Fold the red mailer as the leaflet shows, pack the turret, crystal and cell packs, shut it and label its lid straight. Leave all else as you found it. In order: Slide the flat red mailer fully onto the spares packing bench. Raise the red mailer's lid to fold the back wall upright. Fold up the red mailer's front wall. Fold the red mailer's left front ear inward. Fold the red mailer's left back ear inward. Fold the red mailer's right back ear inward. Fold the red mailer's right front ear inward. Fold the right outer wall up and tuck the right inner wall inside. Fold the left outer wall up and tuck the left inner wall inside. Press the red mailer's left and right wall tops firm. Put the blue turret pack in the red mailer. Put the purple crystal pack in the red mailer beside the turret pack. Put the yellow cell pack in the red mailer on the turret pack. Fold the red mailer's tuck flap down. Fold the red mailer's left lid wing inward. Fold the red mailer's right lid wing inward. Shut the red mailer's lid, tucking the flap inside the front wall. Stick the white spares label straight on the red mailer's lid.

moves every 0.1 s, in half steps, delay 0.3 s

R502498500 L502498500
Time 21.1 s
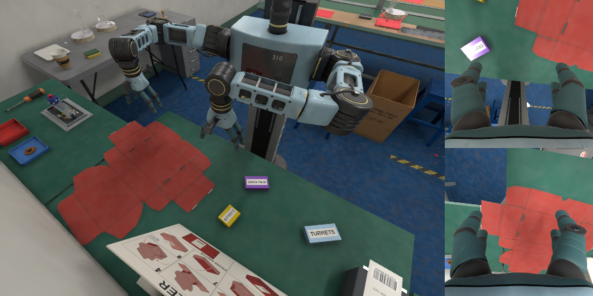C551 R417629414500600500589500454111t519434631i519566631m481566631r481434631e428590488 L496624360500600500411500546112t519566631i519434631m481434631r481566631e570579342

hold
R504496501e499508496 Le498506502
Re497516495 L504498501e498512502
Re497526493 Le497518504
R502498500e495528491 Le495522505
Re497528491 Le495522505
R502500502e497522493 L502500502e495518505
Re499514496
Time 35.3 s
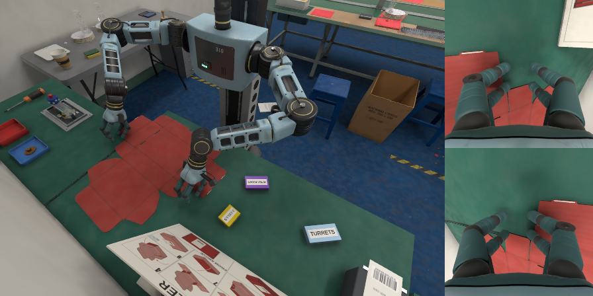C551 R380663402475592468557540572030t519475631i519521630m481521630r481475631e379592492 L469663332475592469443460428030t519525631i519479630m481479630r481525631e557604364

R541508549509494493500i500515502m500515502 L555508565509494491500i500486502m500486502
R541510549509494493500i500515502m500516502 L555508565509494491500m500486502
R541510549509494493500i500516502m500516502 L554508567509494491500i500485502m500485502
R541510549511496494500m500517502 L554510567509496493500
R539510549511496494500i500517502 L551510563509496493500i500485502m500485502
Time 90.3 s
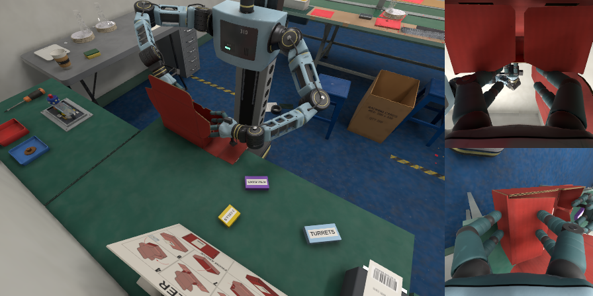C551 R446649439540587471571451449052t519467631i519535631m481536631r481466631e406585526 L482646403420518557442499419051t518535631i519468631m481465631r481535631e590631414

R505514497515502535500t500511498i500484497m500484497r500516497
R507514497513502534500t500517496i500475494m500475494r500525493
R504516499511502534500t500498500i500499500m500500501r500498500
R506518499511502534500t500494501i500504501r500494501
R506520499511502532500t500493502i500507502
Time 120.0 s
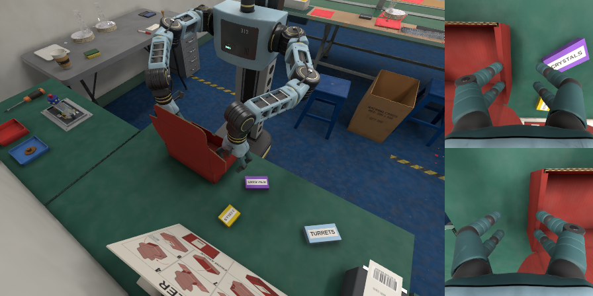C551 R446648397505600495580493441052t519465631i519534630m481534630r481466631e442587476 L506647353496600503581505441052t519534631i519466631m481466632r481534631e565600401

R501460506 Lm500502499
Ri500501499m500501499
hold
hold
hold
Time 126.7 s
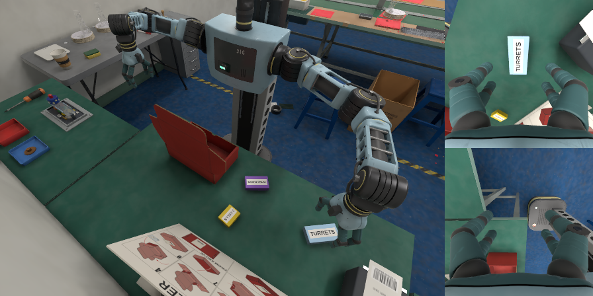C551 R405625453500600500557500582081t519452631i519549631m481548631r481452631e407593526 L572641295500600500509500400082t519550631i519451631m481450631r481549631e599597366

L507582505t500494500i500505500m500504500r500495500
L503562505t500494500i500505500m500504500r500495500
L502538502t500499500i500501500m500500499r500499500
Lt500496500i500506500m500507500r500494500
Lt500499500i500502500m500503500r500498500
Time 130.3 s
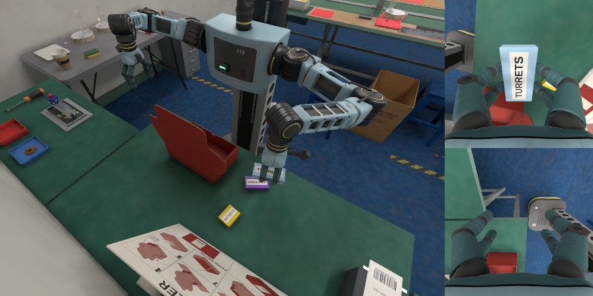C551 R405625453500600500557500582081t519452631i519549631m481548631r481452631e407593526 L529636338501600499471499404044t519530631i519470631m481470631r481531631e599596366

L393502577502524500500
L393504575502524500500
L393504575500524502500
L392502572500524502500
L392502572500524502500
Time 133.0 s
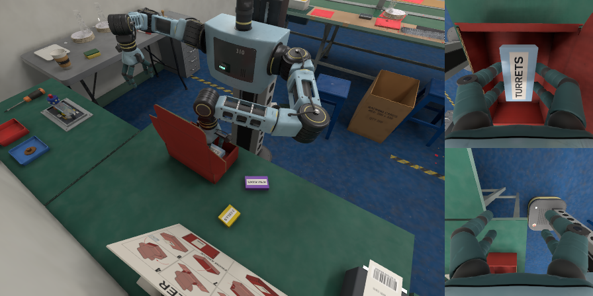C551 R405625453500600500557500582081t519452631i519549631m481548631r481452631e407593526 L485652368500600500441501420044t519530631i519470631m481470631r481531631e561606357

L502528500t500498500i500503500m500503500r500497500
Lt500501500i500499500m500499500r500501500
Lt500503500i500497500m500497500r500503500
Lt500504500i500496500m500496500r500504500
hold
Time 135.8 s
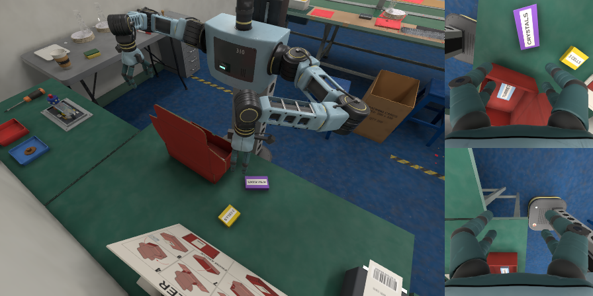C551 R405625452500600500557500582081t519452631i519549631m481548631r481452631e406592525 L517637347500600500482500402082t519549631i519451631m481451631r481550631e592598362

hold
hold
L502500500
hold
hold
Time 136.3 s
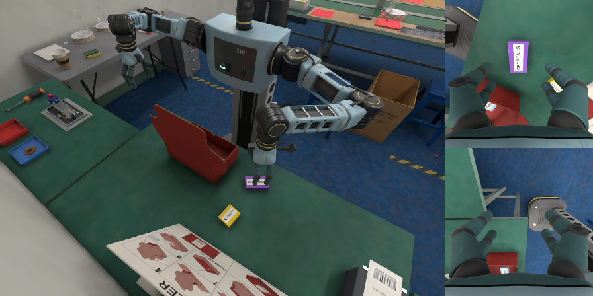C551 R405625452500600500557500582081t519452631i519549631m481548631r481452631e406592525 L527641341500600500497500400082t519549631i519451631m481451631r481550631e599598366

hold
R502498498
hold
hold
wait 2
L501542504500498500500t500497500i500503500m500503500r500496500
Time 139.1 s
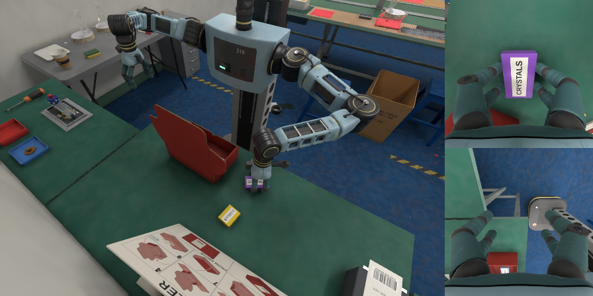C551 R405625451500600500557500582081t519452631i519549631m481548631r481452631e406592525 L528663341500600500499500400045t519530631i519470631m481470631r481531631e600603367

L497392506500502500500
L486392510500504500500
L461416526500512500500
L437444543500518500500
L414472559502526498500
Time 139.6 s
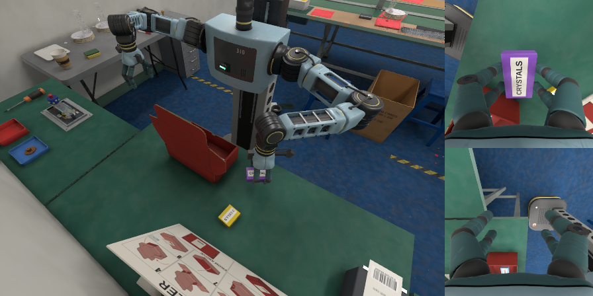C551 R405625451500600500557500582081t519452631i519549631m481548631r481452631e406592525 L527644342500600500498500400045t519530631i519470631m481470631r481531631e599599366

L400488568500528498500
L394494573500532500500
L391498574500532502500e399502470
L391498574502532502500e395496476
L391500574502532502500e389496483
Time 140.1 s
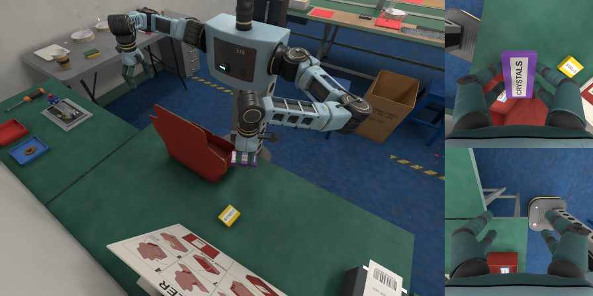C551 R405625451500600500557500582081t519452631i519549631m481548631r481452631e406592525 L511637353501600500482500402045t519530631i519470631m481470631r481531631e585599359

L391498574500532500500
L391498574500532500500
L391498576500532502500
L391500576500532502500
L393500575502532502500
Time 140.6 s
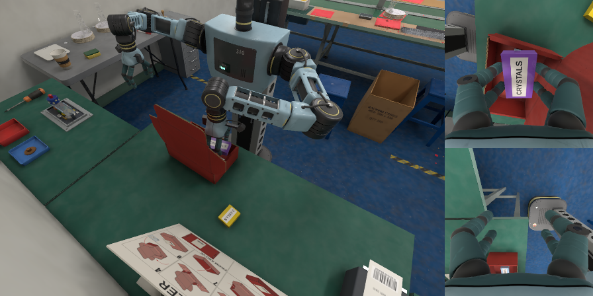C551 R405625451500600500557500582081t519452631i519549631m481548631r481452631e406592524 L488637368501600500460500408045t519530631i519470631m481470631r481531631e561598356

L398500571502530502500
L427500551500522502500
hold
hold
L500498502
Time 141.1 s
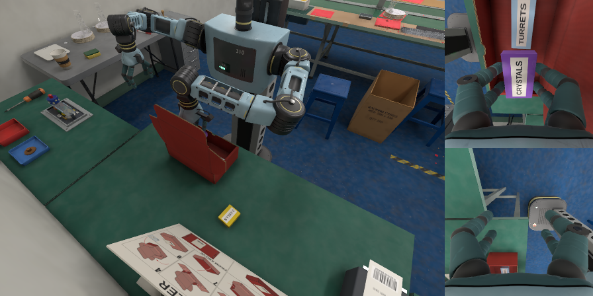C551 R405625452500600500557500582081t519452631i519549631m481548631r481452631e406592525 L466637383501600500441501419045t519530631i519470631m481470631r481531631e538597361

R504498501
hold
L500518502502502502500
L500552502
L500582502500504502500
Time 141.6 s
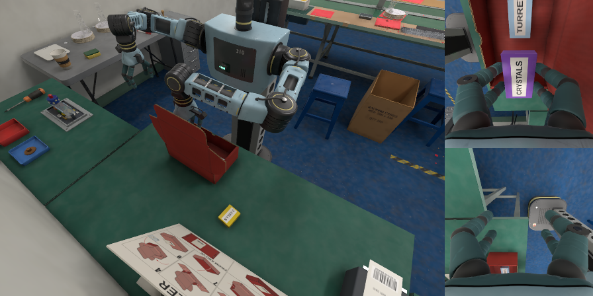C551 R405625451500600500557500582081t519452631i519549631m481548631r481452631e406592525 L465637383501600500440500420045t519530631i519470631m481470631r481531631e537597361

L502598502500504500500
L502596502
L502582502
L502566502500502502500
L502552502
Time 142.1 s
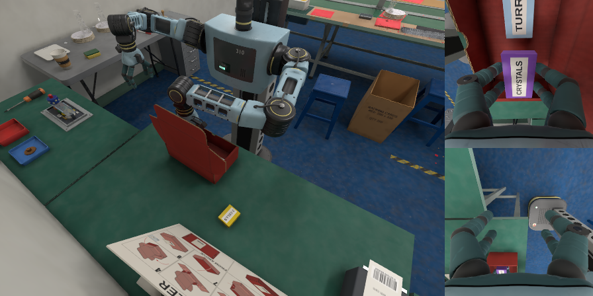C551 R405625451500600500557500582081t519452631i519549631m481548631r481452631e406592525 L465652384500600500438500421045t519530631i519470631m481470631r481531631e537603362

L502536502t500496499i500506499m500505499r500494499
L502520500t500501500i500501500m500501500r500501500
Lt500502500i500498500m500498500r500502500
Lt500504500i500496500m500496500r500504500
Li500496500m500496500r500503500
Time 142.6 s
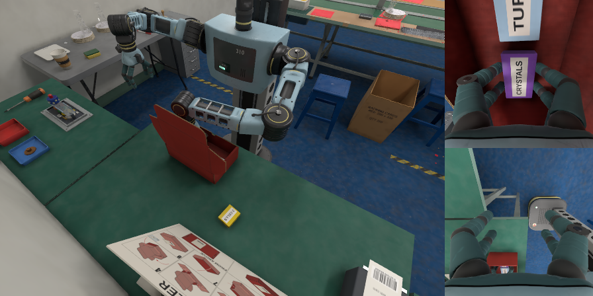C551 R405625451500600500557500582081t519452631i519549631m481548631r481452631e406592525 L464662384500600500438500422046t519531631i519469631m481469631r481532631e538608362

hold
Lm500498500
Lt500501500
Li500499500m500499500
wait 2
L502466500
L502430500
L504398501
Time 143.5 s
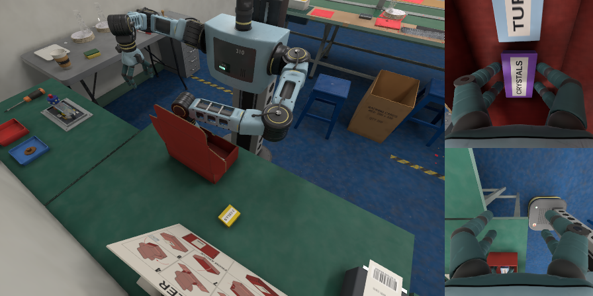C551 R405625451500600500557500582081t519452631i519549631m481548631r481452631e406592525 L464662384500600500438500422055t519535631i519465631m481465631r481535631e538608362

L506386501t500506500i500494500m500494500r500506500
L515388492t500518500i500482500m500482500r500518500
L529402480e520446489
L557432460e551452482
R504498501 L584462442500502498500t500504500e587468475
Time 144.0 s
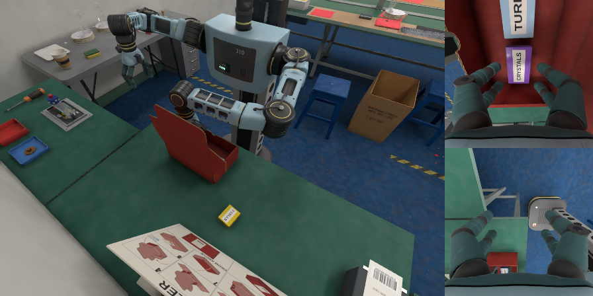C551 R405625452500600500557500582081t519452631i519549631m481548631r481452631e406592525 L465647384499600500438499422060t519539631i519462631m481462631r481538631e538600361

L602482431
L611494424
L613498422
L615500423500502498500
L616500421
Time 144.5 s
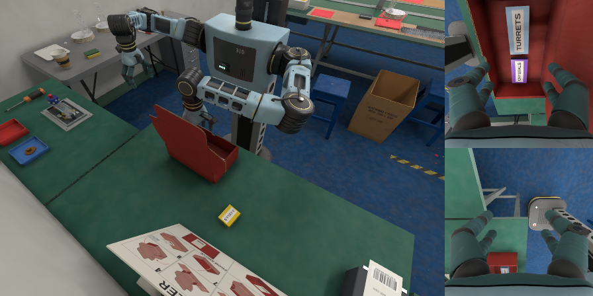C551 R405625451500600500557500582081t519452631i519549631m481548631r481452631e406592525 L480636372499600500437500422090t519554631i519447631m481447631r481553631e554594357

L616500421
L616502421500502500500
L616502421
L616500421498502498500
L609500422498502498500
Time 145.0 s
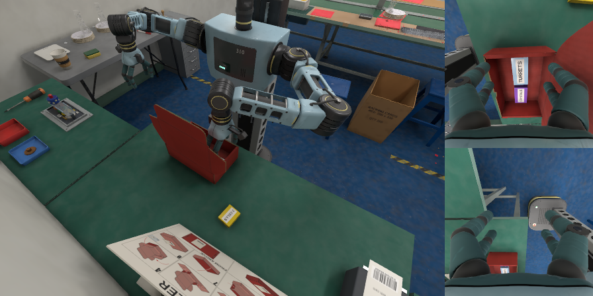C551 R405625452500600500557500582081t519452631i519549631m481548631r481452631e406592525 L500636358499600500436500423091t519554631i519447631m481447631r481553631e578596357

L586502418
L552506415
L502510409498502498500
L458514404
L428516402498502500500e402498465
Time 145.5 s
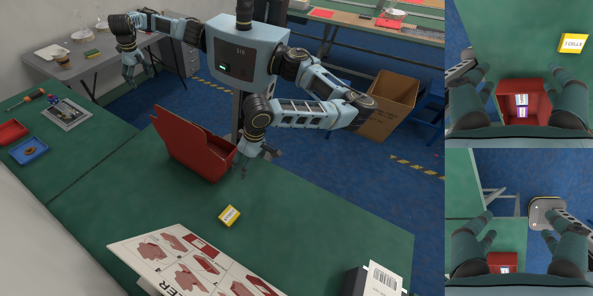C551 R405625452500600500557500582081t519452631i519549631m481548631r481452631e406592525 L521636341499600500435500424091t519554631i519447631m481447631r481553631e593596362

L414518400498502500500
L410518399
L413518406
L437512434496502501500
L463506466
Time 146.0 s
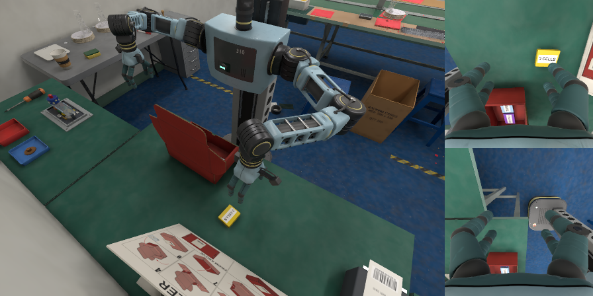C551 R405625451500600500557500582081t519452631i519549631m481548631r481452631e406592525 L511639321500600502434501425091t519554631i519447631m481447631r481553631e575596357

hold
hold
hold
L500500500
hold
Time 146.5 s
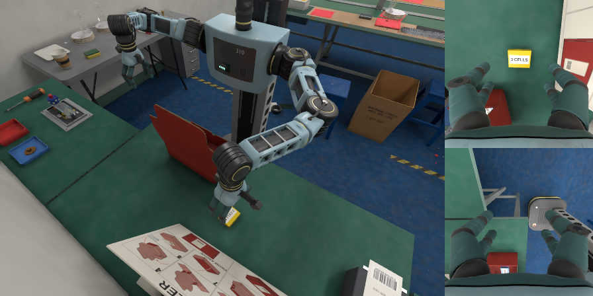C551 R405625452500600500557500582081t519452631i519549631m481548631r481452631e406592525 L501641310500600501434500425091t519554631i519447631m481447631r481553631e563596356

L502522500t500497501i500504501m500504501r500496501
L502562500t500493501i500510501m500510501r500490501
L504594501t500495500i500505500m500505500r500496500
L504602501500502500500i500503499m500503499r500497499
L504592501t500497499i500503499m500503499r500498499
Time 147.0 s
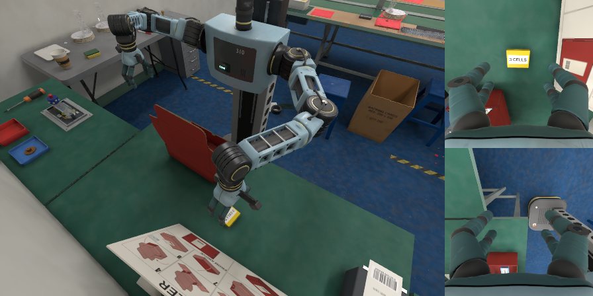C551 R405625452500600500557500582081t519452631i519549631m481548631r481452631e406592525 L501643310500600500433500425088t519552631i519448631m481449631r481552632e563597356

L504572503t500501500i500500499m500501500r500500499
L502550502t500496500i500507500m500507500r500494500
L502528502t500499500i500501500m500501500r500499500
Lt500495500i500506500m500506500r500494500
Lt500499500i500499500m500499500r500501500
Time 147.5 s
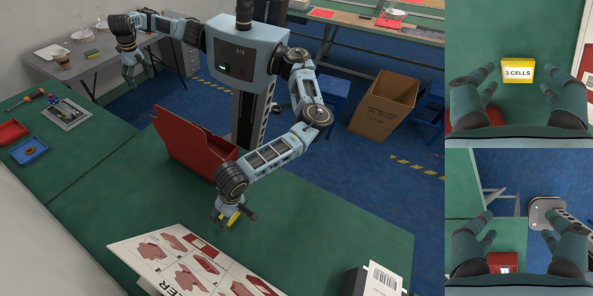C551 R405625451500600500557500582081t519452631i519549631m481548631r481452631e406592525 L502661310500600500433500426077t519547631i519454631m481455631r481546631e563604356

Lt500489500i500512500m500512500r500488500
Lt500488500i500512500m500512500r500488500
Lt500489500i500512500m500512500r500488500
Lt500499500i500501500m500501500r500499500
Lt500497499i500507499m500507499r500494499
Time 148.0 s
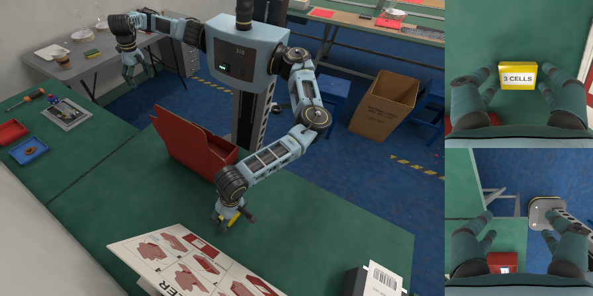C551 R405625451500600500557500582081t519452631i519549631m481548631r481452631e406592525 L501664310500600500433500426062t519539631i519462631m481462631r481539631e563605356

Lt500493499i500512498m500512498r500488498
Lt500491499i500515498m500515498r500485498
hold
L502486502m500514498
L502462502
L502432502
L502406502
L505392505
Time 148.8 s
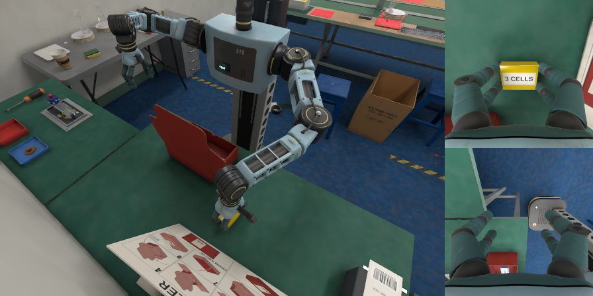C551 R405625451500600500557500582081t519452631i519549631m481548631r481452631e406592525 L501662310500600500433500426055t519536631i519465631m481465631r481536631e563604356

L510386512
L526402528500498500500
L548430554
L569458577
L583478594502496500500
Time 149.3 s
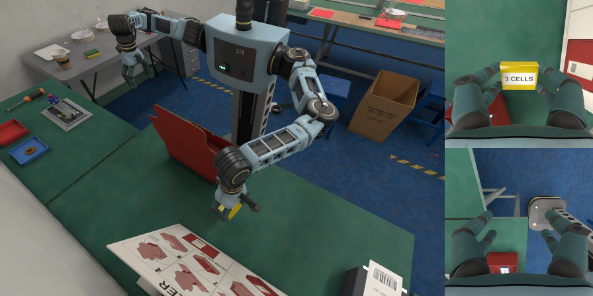C551 R405625451500600500557500582081t519452631i519549631m481548631r481452631e406592525 L503642312500600500433499426055t519536631i519465631m481465631r481536631e565596356

L588488601
L589494605502496498500
L567496603502496498500
L527498599502496498500
L479500594504496499500e504496501
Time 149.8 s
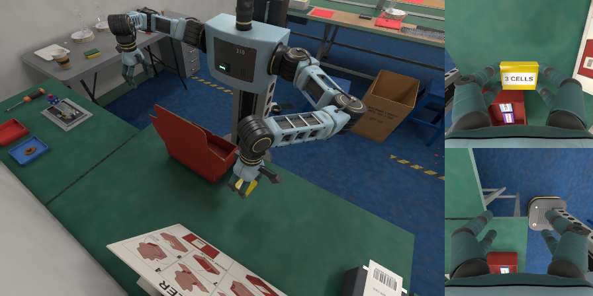C551 R405625451500600500557500582081t519452631i519549631m481548631r481452631e406592525 L518636329499600499435499424055t519536631i519465631m481465631r481536631e587596360

L436502587504496499500e460498482
L408504583502496500500e430496471
L394504583502496500500
L390502582502496500500
L390502582502496500500
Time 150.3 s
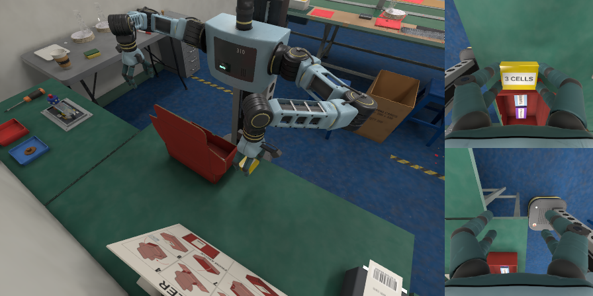C551 R405625451500600500557500582081t519452631i519549631m481548631r481452631e406592525 L514636347500600499437500422055t519536631i519465631m481465631r481536631e588596360

L390502580
L390502580500496502500
L409502567500496502500
L443500544
hold
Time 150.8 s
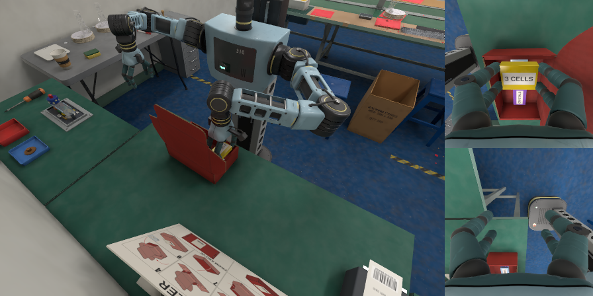C551 R405625451500600500557500582081t519452631i519549631m481548631r481452631e406592525 L491637363501600500439500421055t519536631i519465631m481465631r481536631e566596356

hold
hold
hold
L504540503
L508578503500498500500
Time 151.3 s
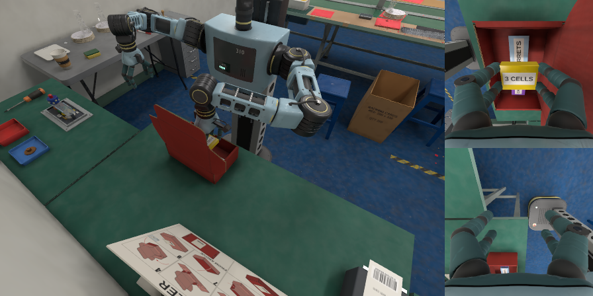C551 R405625452500600500557500582081t519452631i519549631m481548631r481452631e406592525 L484637369500600500440500420055t519536631i519465631m481465631r481536631e558596356

L510596504500496500500
L510590504
L508574503
L504556503t500494500i500510499m500510499r500490499
L502534502t500498500i500503500m500504500r500496500
